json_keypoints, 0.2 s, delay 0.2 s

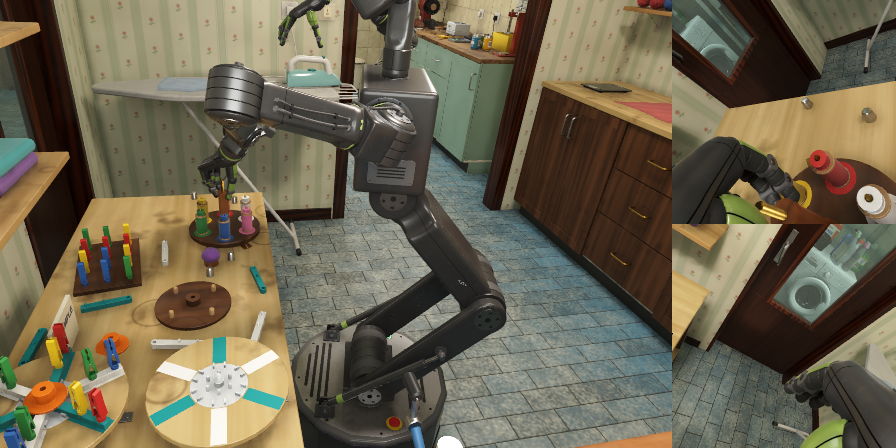R 287 -400 1208, 0 0 -100, 100 0 0, 96, tips 15 -12 123, 21 106 124, 4 106 125, -13 107 122, -28 104 102. L 432 39 891, 0 1 -100, -83 56 1, 20, tips 16 -29 124, 24 -64 125, 6 -64 125, -9 -40 58, -21 -41 53. Base. Camera 106 1141 1437, 2 -87 -49, -100 -6 5
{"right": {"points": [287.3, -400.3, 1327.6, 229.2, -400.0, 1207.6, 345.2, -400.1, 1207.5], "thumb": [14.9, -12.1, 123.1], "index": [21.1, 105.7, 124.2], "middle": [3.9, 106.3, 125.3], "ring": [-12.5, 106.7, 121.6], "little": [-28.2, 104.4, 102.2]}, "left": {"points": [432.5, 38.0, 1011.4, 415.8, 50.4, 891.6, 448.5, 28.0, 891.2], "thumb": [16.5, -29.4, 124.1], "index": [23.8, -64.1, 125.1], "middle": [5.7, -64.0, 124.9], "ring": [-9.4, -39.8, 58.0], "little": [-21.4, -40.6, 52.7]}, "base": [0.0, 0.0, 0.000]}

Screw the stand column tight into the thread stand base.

{"right": {"points": [287.3, -401.0, 1327.3, 229.2, -400.7, 1207.3, 345.2, -400.7, 1207.3]}, "left": {"points": [433.3, 39.4, 1011.2, 426.6, 50.8, 891.3, 439.1, 29.2, 891.2], "thumb": [14.4, -42.4, 120.1], "index": [22.7, -57.8, 123.1], "middle": [5.8, -56.6, 121.9], "ring": [-10.4, -40.8, 57.2], "little": [-21.2, -41.1, 51.6]}}
